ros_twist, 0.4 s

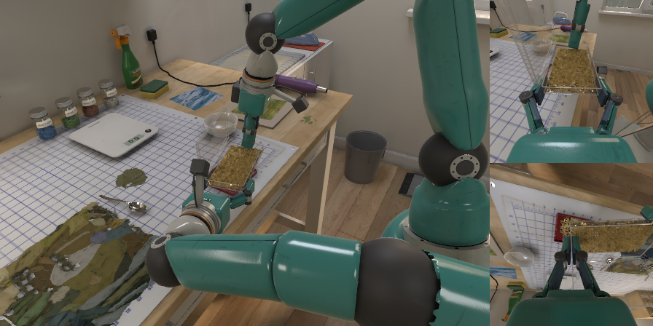R 400 -399 119, 15 -8 -99, 50 87 0, 1. L 463 -299 93, -49 -85 -18, -87 50 0, 79. Camera 523 221 527, -14 -79 -60, -98 21 -4

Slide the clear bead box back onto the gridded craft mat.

right_twist: {linear: {x: 0.000, y: 0.000, z: 0.000}, angular: {x: 0.00, y: 0.00, z: 0.00}}
right_gripper: {position: 0.000}
left_twist: {linear: {x: 0.001, y: -0.001, z: -0.001}, angular: {x: 0.00, y: 0.00, z: 0.00}}
left_gripper: {position: 0.096}
